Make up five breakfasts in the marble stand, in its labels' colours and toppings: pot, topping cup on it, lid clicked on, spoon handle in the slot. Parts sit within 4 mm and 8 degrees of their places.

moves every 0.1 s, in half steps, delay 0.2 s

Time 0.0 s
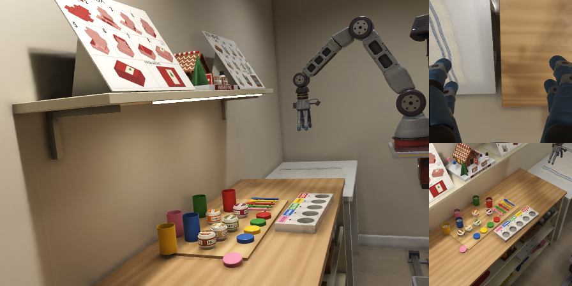C506 R615545769500600500464500407126t518426647i518574647m482574647r482426647e685429733

hold
B500502500
B500506500
B500512500
B500519500
B500525500
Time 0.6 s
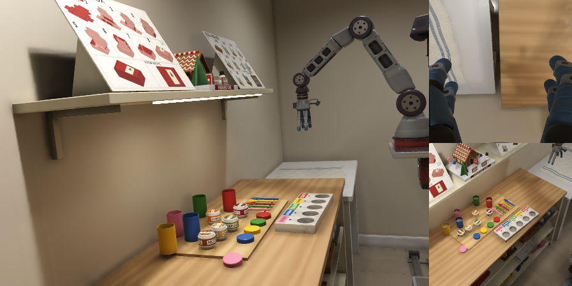C506 R614545766500600500464500407126t518426647i518574647m482574647r482426647e684429731

B500531500
B500537500
B500543500
B500548500
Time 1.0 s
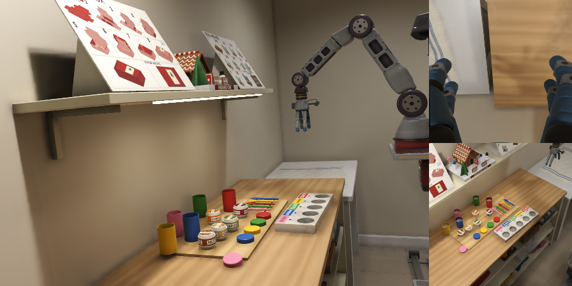C506 R609545753500600500464500407126t518426647i518574647m482574647r482426647e679429719

B500552500
B500557500
B500561500
B500564500
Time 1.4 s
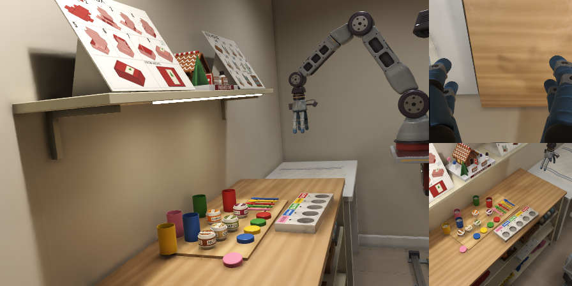C506 R601545732500600500464500407126t518426647i518574647m482574647r482426647e671429699

B500567500
B500570500
B500573500
B500574500
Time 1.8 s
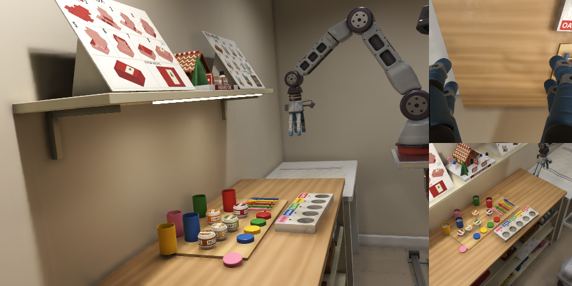C506 R592545708500600500464500407126t518426647i518574647m482574647r482426647e661429672

B500575500
B500575499
B500576499
B500575500
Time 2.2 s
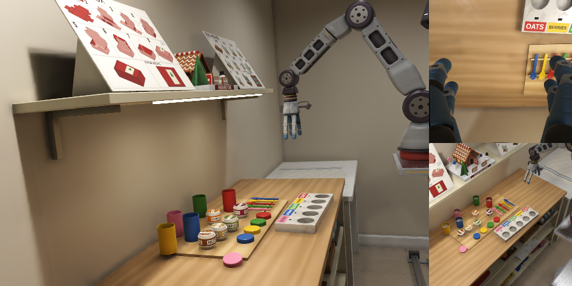C506 R580545679500600500464500407126t518426647i518574647m482574647r482426647e650429643

B500574500
B500572500
B500570500
B500568500
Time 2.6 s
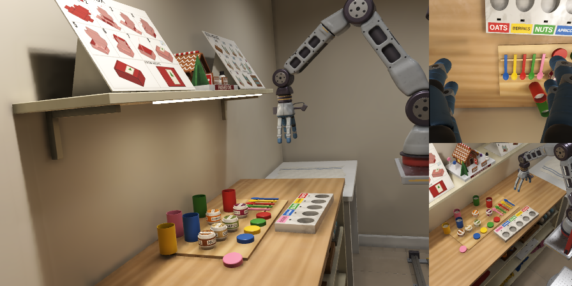C506 R568545646500600500464500407126t518426647i518574647m482574647r482426647e638429613

B500565500
B500561500
B500557500
B500552500
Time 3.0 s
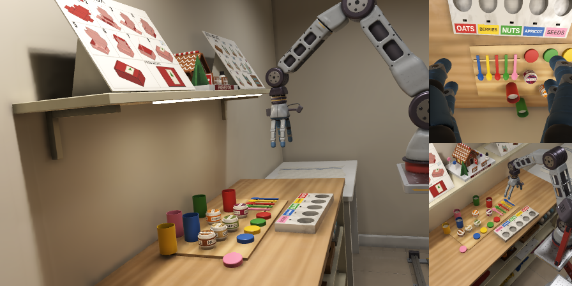C506 R559545624500600500464500407126t518426647i518574647m482574647r482426647e628429588

B500548500
B500542500
B500537500
B500531500
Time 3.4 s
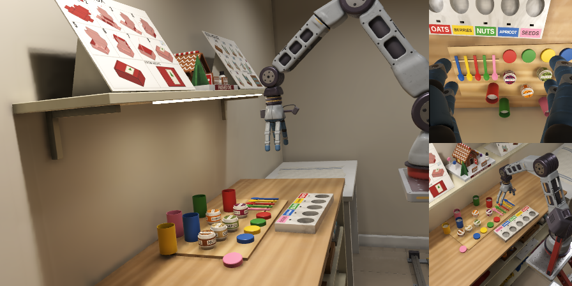C506 R551545604500600500464500407126t518426647i518574647m482574647r482426647e621429568

B500526500
B500519500
B500513500
B500506500
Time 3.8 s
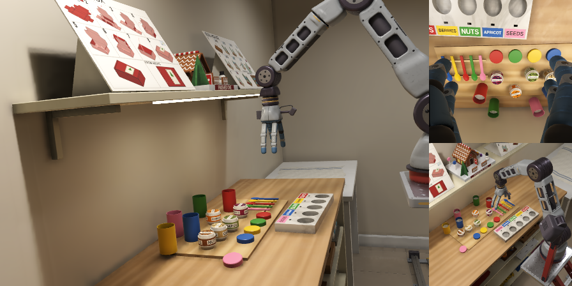C506 R547545593500600500464500407126t518426647i518574647m482574647r482426647e617429558

hold
hold
hold
hold
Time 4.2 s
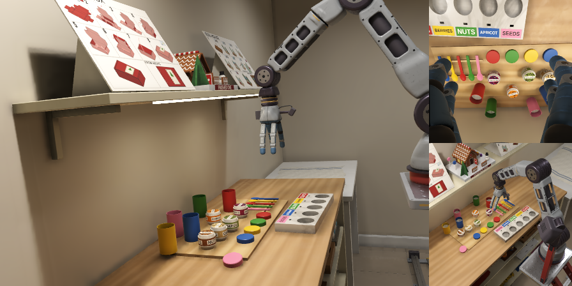C506 R547545593500600500464500407126t518426647i518574647m482574647r482426647e616429557

Re501502498
R502498499
Re505506496
Re505508496
Re505512494
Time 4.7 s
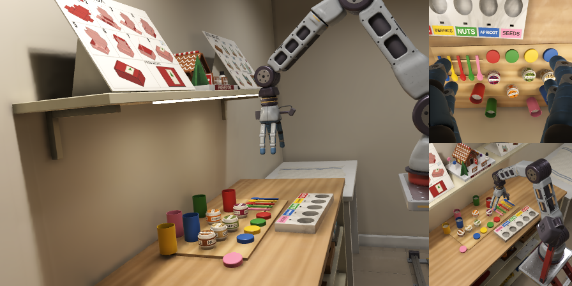C506 R547545593499600500464500407126t518426647i518574647m482574647r482426647e617430556

Re508512493
Re508516493
Re508518493
Re510520493
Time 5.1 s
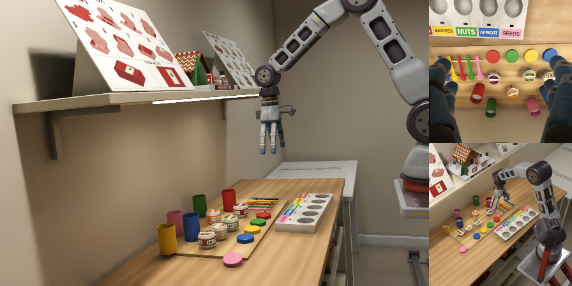C506 R547545593499600500464500407126t518426647i518574647m482574647r482426647e618433555

Re510522491
Re512526490
Re512528490
Re512530490
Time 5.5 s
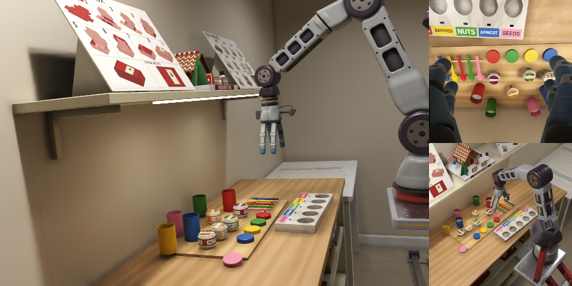C506 R547545593499600500464500407126t518426647i518574647m482574647r482426647e620437553

R499498498e512532490
Re512534490
Re512534490
Re510534493
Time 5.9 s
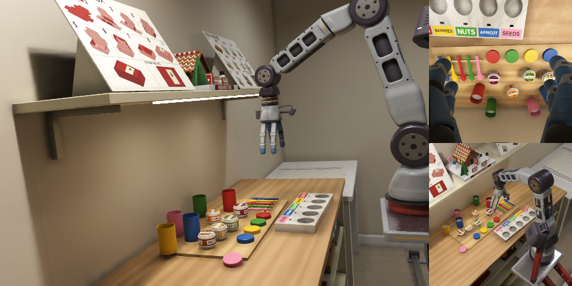C506 R547545592499600500464500407126t518426647i518574647m482574647r482426647e623444551

Re510534493
Re508536493
Re508538493
Re508538493
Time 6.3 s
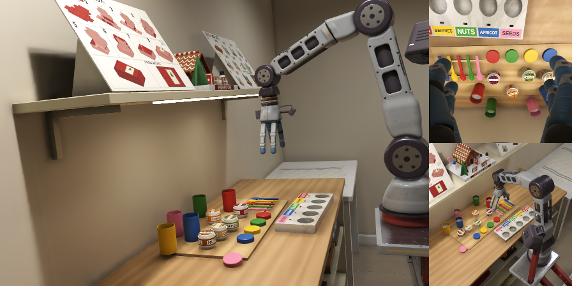C506 R547545592500600500464500407126t518426647i518574647m482574647r482426647e625451549

Re506538494
Re506538494
R500502500e505540494
Re505540494
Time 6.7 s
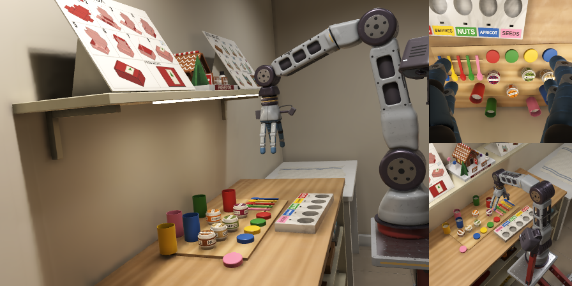C506 R547545592500600500464500407126t518426647i518574647m482574647r482426647e627459548

Re505540496
R500500500e503536497
Re501530498
Re501524498
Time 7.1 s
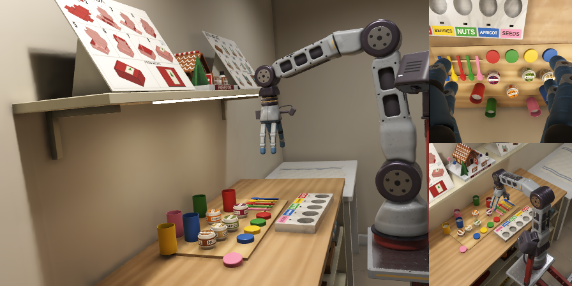C506 R547545593500600500464500407126t518426647i518574647m482574647r482426647e629467547

Re500518500
Re500514500
hold
Re500508500
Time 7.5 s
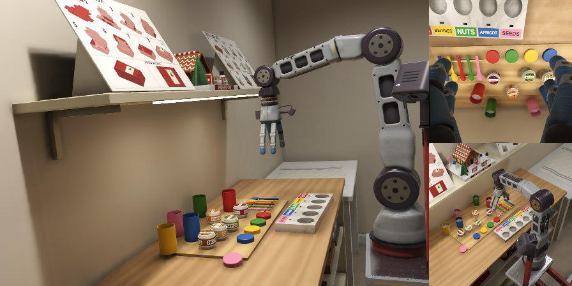C506 R547545593500600500464500407126t518426647i518574647m482574647r482426647e629472546

hold
hold
hold
hold
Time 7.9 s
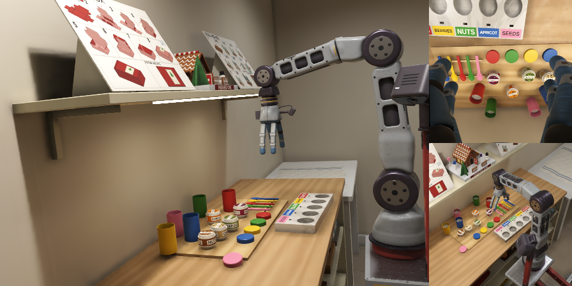C506 R547545592500600500464500407126t518426647i518574647m482574647r482426647e629473546

hold
R517510509t500501500i500499500m500499500r500501500
R539520517500502500500t500505500i500495500m500495500r500505500
R558530526500504500500t500508500i500492500m500492500r500508500
R570538531500504500500t500510500i500490500m500490500r500510500
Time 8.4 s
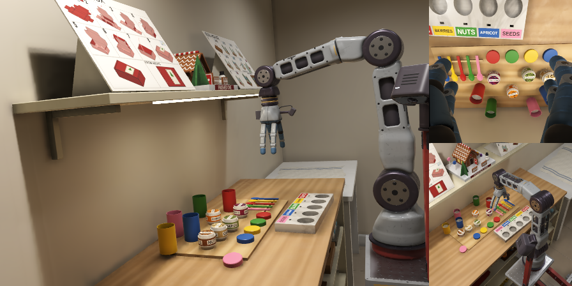C506 R549547594500600500464500407126t518427647i518573647m482573647r482427647e631472545

R579540534500504500500t500510500i500490500m500490500r500510500
R579540534500504500500t500508500i500489500m500489500r500511500
R579540534499504498500t500506500i500489500m500489500r500511500
R577540533501504498500t500505500i500489500m500489500r500511500
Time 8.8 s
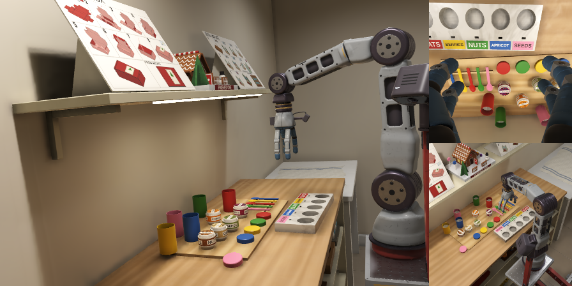C506 R564554600499600500461499408106t518439647i518561647m482561647r482439647e636472541

R565532528502504499500t500506500i500489500m500489500r500511500
R548524521t500507500i500489500m500489500r500511500
R526514511t500508500i500490500m500490500r500510500
Rt500508500i500496500m500496500r500504500
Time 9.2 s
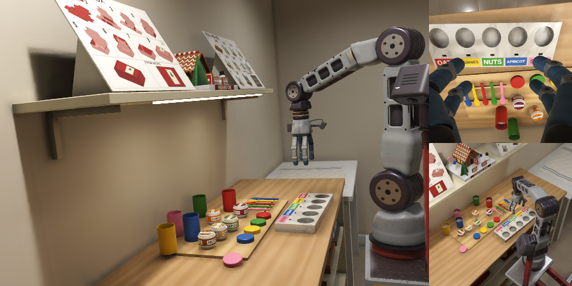C506 R579562607499600500459499409085t518446647i518548647m482548647r482452647e638473538

Rt500508500i500497500m500497500r500503500
Rt500498500
Rt500505500i500485498m500485498r500515498
Rt500501500i500499500m500499500r500501500
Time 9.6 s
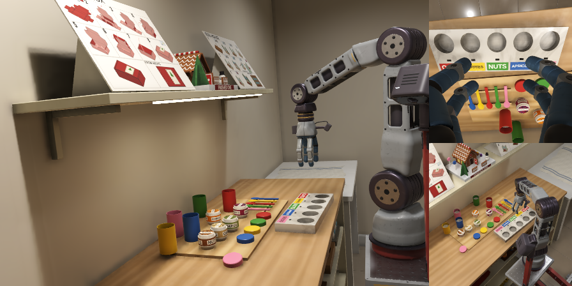C506 R581563608500600500459500409069t518456647i518541647m482541647r482459647e638473538

Rt500504500
R487504506500506500500t500502499i500503500m500503500r500497500
R465510515500512500500t500503500i500503500m500503500r500497500
R437516528501522502500t500502500
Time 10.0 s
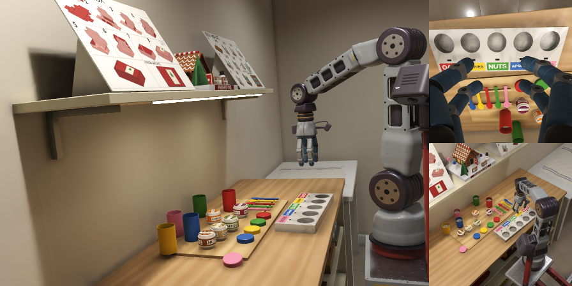C506 R580563608500600500457500410064t518458647i518538647m482538647r482462647e638473538

R415522536501530504500
R402526541500536506500
R396528542500538506500
R396528544502540506500
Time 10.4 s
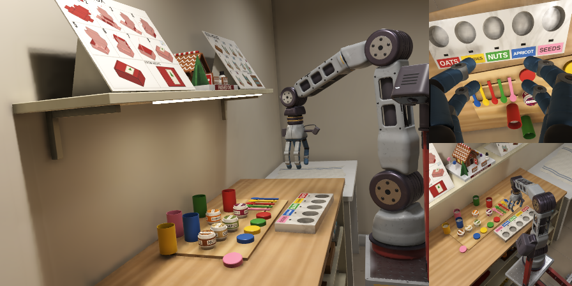C506 R566567614498600501443500418063t518460647i518539647m482539647r482461647e627473551

R398528544502540506500
R400526541502540506500
R400526541502538506500
R398528544502538506500
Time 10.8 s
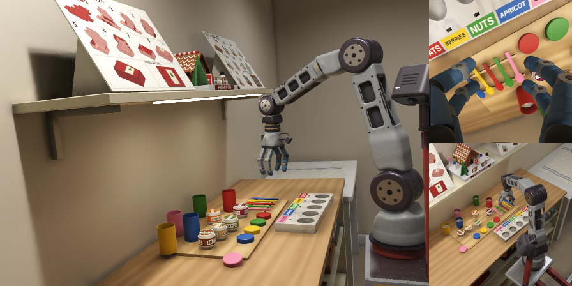C506 R545572623495600502422497438063t518460647i518539647m482539647r482461647e611477564

R398528544502540506500
R398528542502540506500
R398528542502538508500
R409528538502532506500
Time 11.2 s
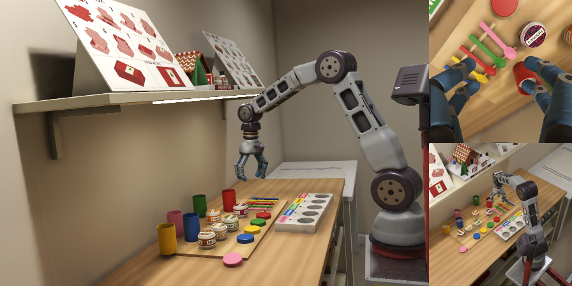C506 R523578632493600504407495463063t518460647i518539647m482539647r482461647e595485575

R432526529501524504500
R457520517501514504500
hold
hold
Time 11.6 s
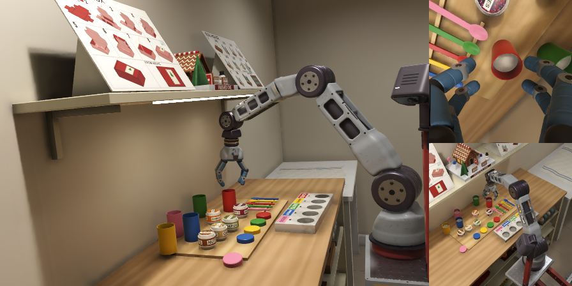C506 R505584639491599507402493483063t518460647i518539647m482539647r482461647e583493581

hold
R500500500
R499508498t500504500i500496500m500496500r500504500
R501524496t500505500i500495500m500495500r500505500
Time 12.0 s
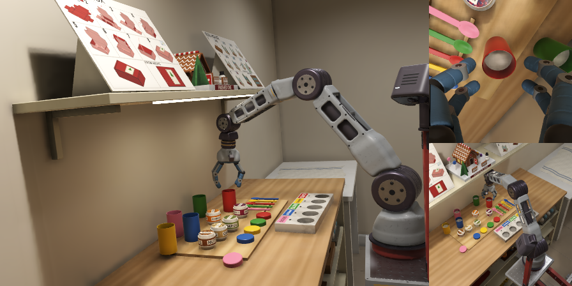C506 R504584639490599507402491484063t518460647i518539647m482539647r482461647e583493581

R501538498t500505500i500495500m500495500r500505500
R500544500t500505500i500495500m500495500r500505500
R500542500500502500500t500505500i500495500m500495500r500505500
R500536500t500505500i500495500m500495500r500505500
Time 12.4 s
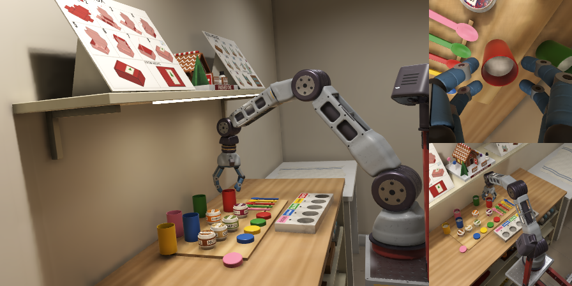C506 R504591639490599507402492484053t518465647i518535647m482535647r482465647e581495582

R500524500t500506500i500495500m500495500r500505500
R500512500t500506500i500495500m500495500r500505500
Rt500506500i500495500m500494500r500506500
R500502500t500502499i500498499m500498499r500502499
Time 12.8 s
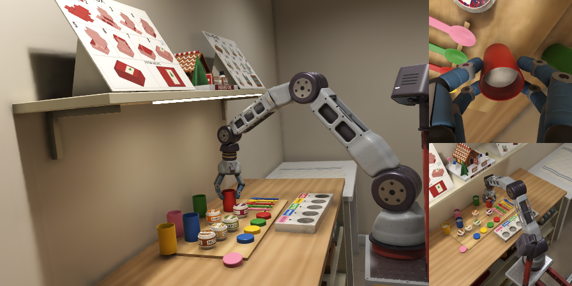C506 R504597639490599507401491485042t518472647i518530647m482530647r482471647e580496583

Rt500505498i500492498m500492498r500507498
Rt500507498i500488497m500488497r500510497
hold
Rt500507498
R502498499
R506482500
R513464502500502500500
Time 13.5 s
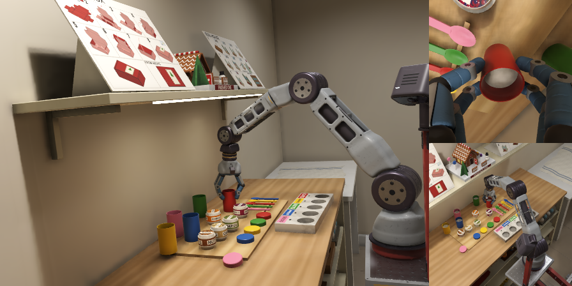C506 R504597639490599507401491485039t519473646i518528646m482528647r482473646e580496583

R532458503500506500500
R555464502500508500500
R583476504500512500500
R602486506500516500500
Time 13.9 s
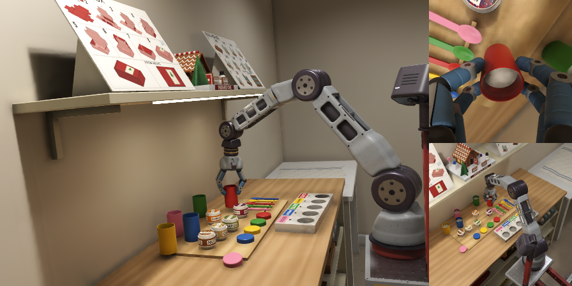C506 R509590639491599507401492488039t519473646i518528646m482528647r482473646e586491581

R613492507500520500500
R613494507500520500500
R613496507499520498500
R615496507499520498500
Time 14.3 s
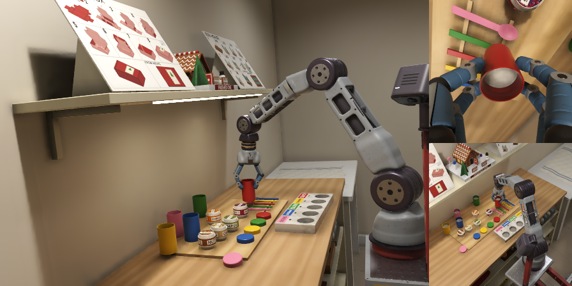C506 R534588641491599509400491501039t519473646i518528646m482528647r482473646e600483576

R615496507499522498500
R613496507499522498500
R612496505499520498500
R612494505500520500500
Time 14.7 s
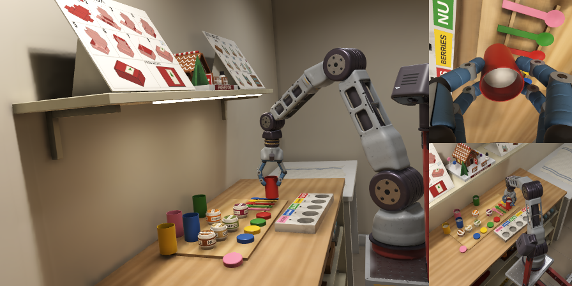C506 R558587643493599510402491517039t519473646i518528646m482528647r482473646e613478571

R613494507500520500500
R615496507499520498500
R615498507499520498500
R609500507499518498500
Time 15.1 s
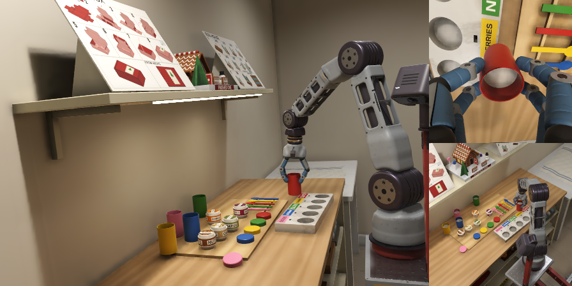C506 R579586644493599510405491529039t519473646i518528646m482528647r482473646e623475565

R583504506499514498500
R556510504499510498500
R526508503
R508502500
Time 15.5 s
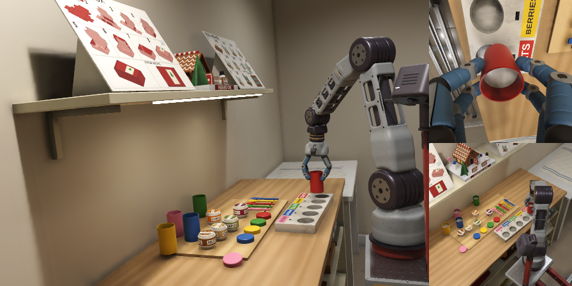C506 R600587645495599510409491541039t519473646i518528646m482528647r482473646e628474563

hold
hold
hold
hold
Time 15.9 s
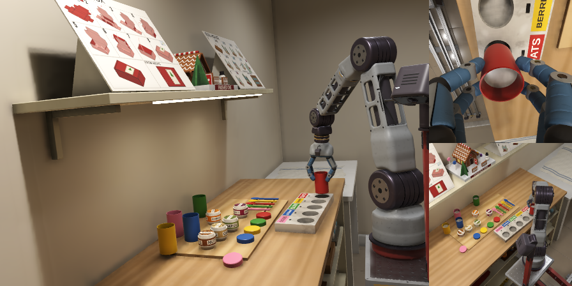C506 R602588645496599510409492541039t519473646i518528646m482528647r482473646e628474563

R501510502
R501522502501500502500
R500526500
R500524500
R498526501
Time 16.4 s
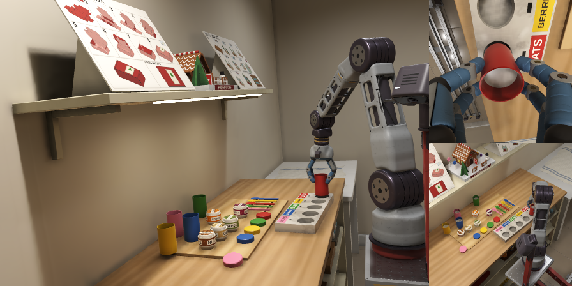C506 R602591646495599511409491541039t519473646i518528646m482528647r482473646e627475565

R498526501
R499520498
R500514500
hold
